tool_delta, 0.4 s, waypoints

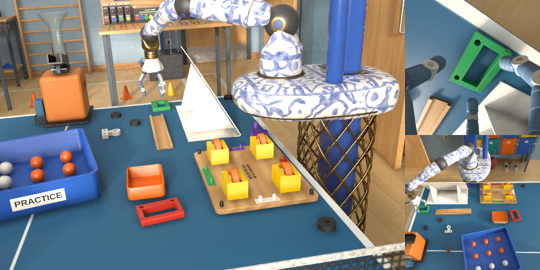R -231 494 1763, 1 100 0, 98 -1 17, 78, tips 0 -47 147, 41 24 147, -41 23 147. Base. Camera 566, -2 37 93, 100 5 0

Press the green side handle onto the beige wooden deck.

R499497509500500500482t500510500i491495500m509495500 B500500500
